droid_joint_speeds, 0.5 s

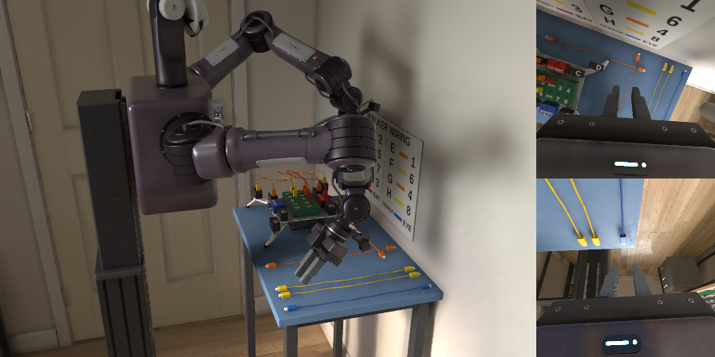R joints 101 28 -128 101 -75 38 150, 316 -172 95, -62 -4 -78, 7 -100 0, 22. L joints 126 12 -120 93 -67 17 2, 550 55 267, 27 6 -96, 24 -97 0, 19. Torso joints 749. Base. Camera -1 -1181 789, 21 90 -38, 97 -23 -2

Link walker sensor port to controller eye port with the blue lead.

[-0.38, -0.09, -0.12, -0.58, -0.05, 0.48, -0.15, 0.77, 0.00, 0.00, 0.00, 0.00, 0.00, 0.00, 0.00, 0.83, 0.000, 0.000, 0.000, 0.000]
